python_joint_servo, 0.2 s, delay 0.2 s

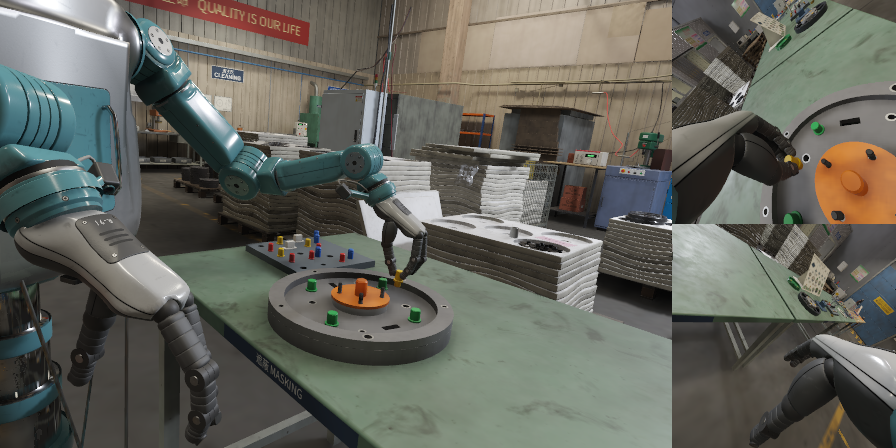R joints 19 11 -11 121 6 -96 15, 473 -206 137, 0 0 -100, 100 0 0, 96, tips 15 -12 123, 21 106 124, 4 106 125. L joints 31 33 -13 87 32 -70 7, 566 351 92, -1 0 -100, -100 5 1, 6, tips 15 -37 125, 24 -58 125, 7 -56 126. Torso joints 352. Base. Camera 694 -434 342, -31 93 -21, 94 34 9
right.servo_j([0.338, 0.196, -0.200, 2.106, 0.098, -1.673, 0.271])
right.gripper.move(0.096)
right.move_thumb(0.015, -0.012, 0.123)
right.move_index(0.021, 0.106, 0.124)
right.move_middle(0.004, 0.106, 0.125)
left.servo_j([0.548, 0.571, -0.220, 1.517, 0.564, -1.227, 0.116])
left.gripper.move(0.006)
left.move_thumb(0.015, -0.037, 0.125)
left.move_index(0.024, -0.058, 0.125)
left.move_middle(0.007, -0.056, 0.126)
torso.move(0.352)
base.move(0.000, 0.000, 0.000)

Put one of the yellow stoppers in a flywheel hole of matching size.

right.servo_j([0.338, 0.196, -0.199, 2.106, 0.099, -1.672, 0.270])
left.servo_j([0.606, 0.524, -0.252, 1.423, 0.535, -1.190, 0.103])
left.gripper.move(0.000)
left.move_thumb(0.016, -0.054, 0.118)
left.move_index(0.022, -0.050, 0.122)
left.move_middle(0.006, -0.048, 0.122)
